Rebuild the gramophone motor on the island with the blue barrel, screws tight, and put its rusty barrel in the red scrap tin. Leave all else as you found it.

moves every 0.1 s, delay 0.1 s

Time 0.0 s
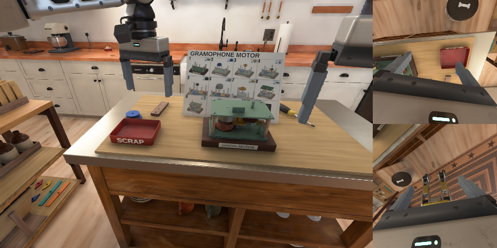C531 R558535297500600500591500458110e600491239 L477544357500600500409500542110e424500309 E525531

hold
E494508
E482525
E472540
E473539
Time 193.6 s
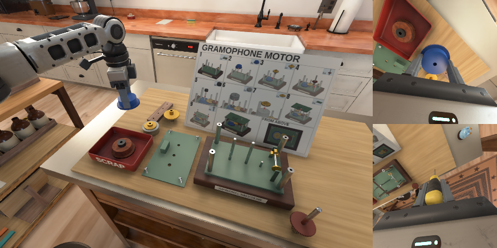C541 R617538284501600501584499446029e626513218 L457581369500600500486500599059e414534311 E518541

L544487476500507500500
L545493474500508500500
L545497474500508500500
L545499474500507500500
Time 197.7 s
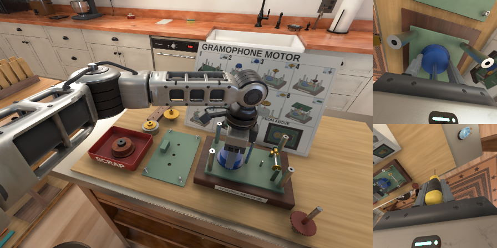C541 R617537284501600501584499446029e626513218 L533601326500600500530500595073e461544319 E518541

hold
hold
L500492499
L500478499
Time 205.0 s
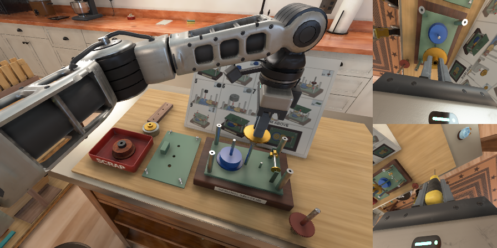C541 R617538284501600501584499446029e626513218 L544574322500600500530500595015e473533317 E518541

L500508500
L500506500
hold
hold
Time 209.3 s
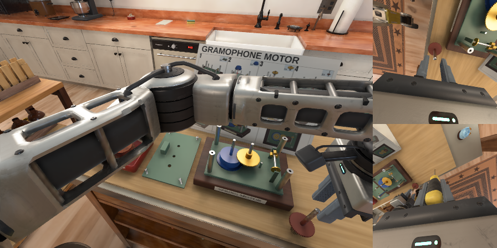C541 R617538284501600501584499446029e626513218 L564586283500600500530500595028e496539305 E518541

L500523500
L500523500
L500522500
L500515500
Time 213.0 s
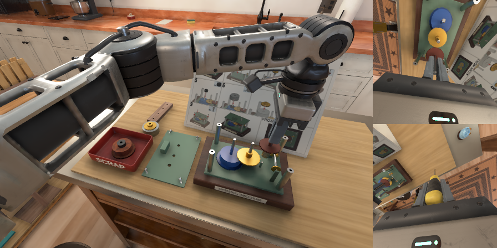C541 R617538284501600501584500446029e626513218 L553579319500600500530500595008e481530313 E518541

hold
hold
L500500500
L500502500
L499505500
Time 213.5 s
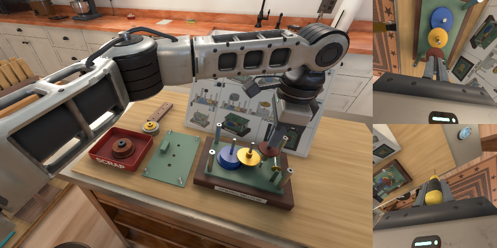C541 R617538284501600501584499446029e626513218 L553579319500600500530500595008e481530314 E518541

L499507500
L499509500
L500510500
L500510500
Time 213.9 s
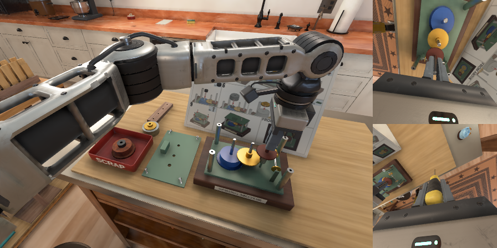C541 R617538284501600501584499446029e626513218 L553584319500600500530500595008e481532314 E518541

L500508500
L499504500
hold
hold
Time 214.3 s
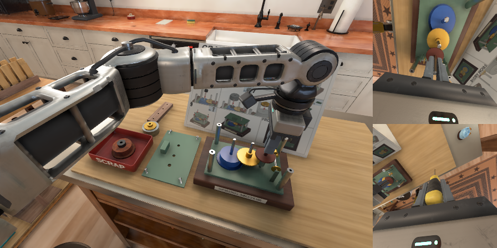C541 R617538284501600501584499446029e626513218 L553585319500600500530500595008e481534314 E518541

L500503500
L500506500
L500508500
L499507500
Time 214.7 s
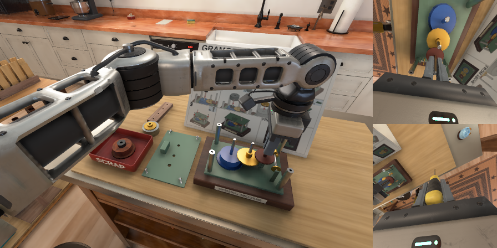C541 R617538284501600501584499446029e626513218 L553588319500600500530500595008e481535314 E518541

hold
hold
L500501500500500501520
hold
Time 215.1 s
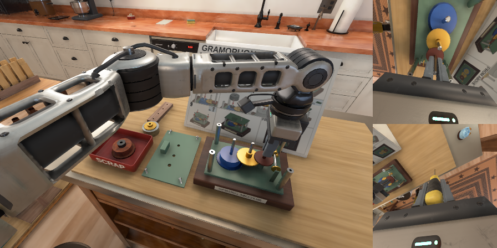C541 R617538284501600501584499446029e626513218 L553589319500600500530500595025e481535314 E518541

hold
hold
L499498500
L494490501
L486482503
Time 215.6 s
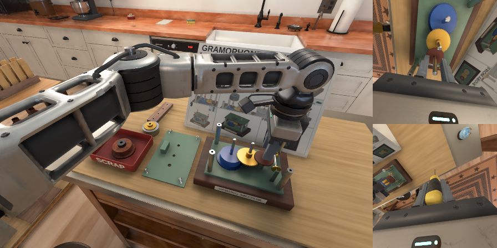C541 R617538284501600501584500446029e626513218 L552587319499600500530500595028e480535314 E518541

L470482506
L456486510500500500503e455492515
L448491512e448494513
L446495512500500500505e446497509
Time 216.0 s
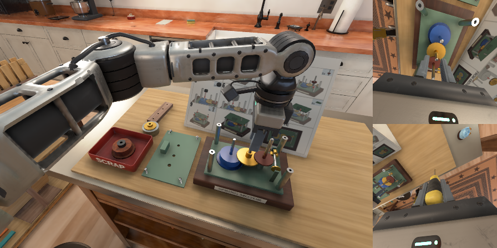C541 R617538284501600501584499446029e626513218 L535581323500600501530499595028e463532319 E518541

L446498511
L446499512499500501507
L446500512
L446501512
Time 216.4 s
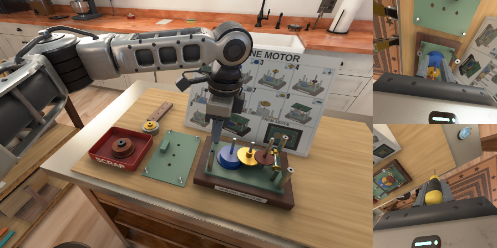C541 R617537284501600501584500446029e626513218 L515580328500600500530500595035e441532320 E518541

L446500512500500500500e449499490
L446500511500500500503
L446500511
L446501512
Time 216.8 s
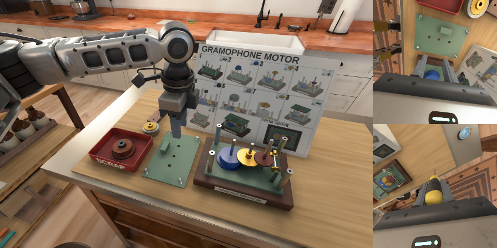C541 R617538284501600501584499446029e626513218 L492581333500600500530500595038e419533314 E518541

L447501512
L447504512500500501503
L447509512
L450516511
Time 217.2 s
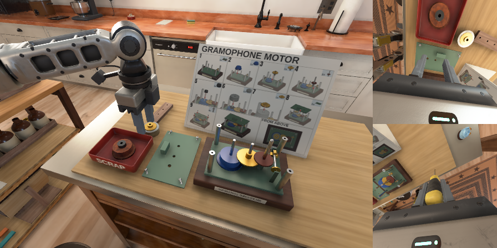C541 R617538284501600501584500446029e626513218 L466583339500600500530500595041e403535304 E518541

L457527509500500500500
L466536507e483504483
L479537505
L491531503
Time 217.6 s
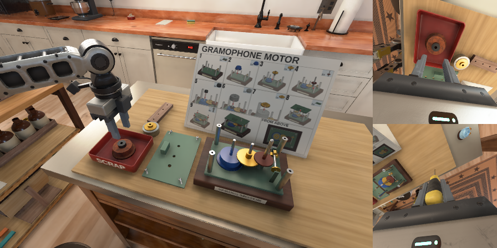C541 R617538284501600501584499446029e626513218 L451595341500600500530500595041e395537297 E518541

R500500500 L498519500
hold
hold
hold
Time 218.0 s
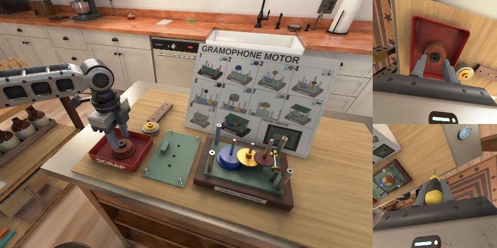C541 R617538284501600501584499446029e626513218 L450601342500600500530500595041e395538297 E518541

L500506500
L500512501
L500513500
L500508500
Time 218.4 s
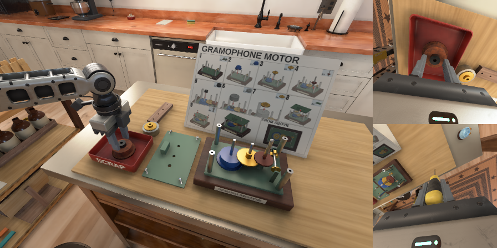C541 R617538284501600501584499446029e626513218 L450605342500600500530500595041e395539297 E518541

L500504500
hold
hold
hold
L500500500500500500460
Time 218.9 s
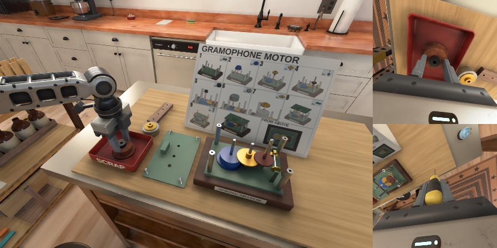C541 R617538284501600501584499446029e626513218 L450606342500600500530500595041e395540297 E518541

hold
hold
hold
L501493500
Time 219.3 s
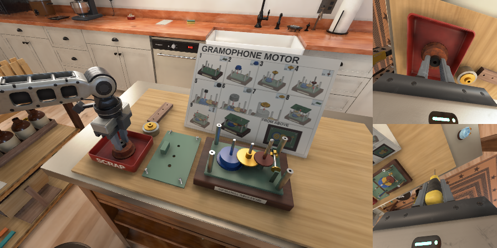C541 R617538284501600501584499446029e626513218 L450606342500600500530500595025e395540297 E518541

L501481500
L505468499
L512459497
L522458495
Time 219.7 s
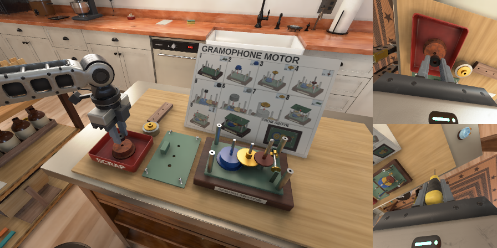C541 R617538284501600501584499446029e626513218 L453594341500600500530500595025e396537298 E518541

L533464493
L541474492
L546483491e529492524
L549491490
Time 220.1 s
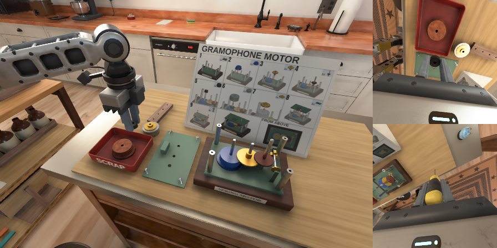C541 R617538284502600501584499446029e626513218 L469582338500600500530500595025e405534306 E518541

L550495491
L550498491
L550500490
L550500490
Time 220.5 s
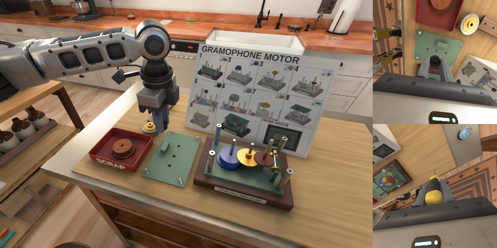C541 R617538284502600501584499446029e626513218 L491581334499600500530500595025e422534316 E518541

L550500490e544496514
L550500490
L550500490
L550501490
